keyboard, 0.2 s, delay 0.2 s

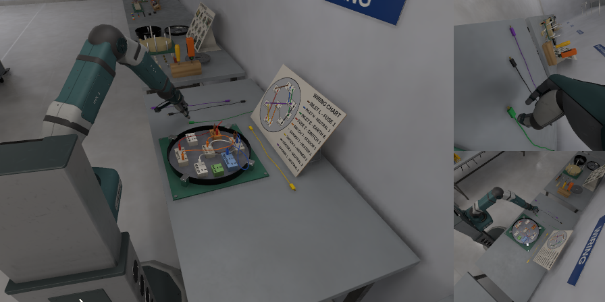R -191 709 1118, 43 90 8, -18 0 98, 13, tips 15 27 124, 15 67 125, 7 44 74. Base. Camera 766, 0 65 76, 100 0 0

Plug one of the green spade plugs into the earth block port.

> f1
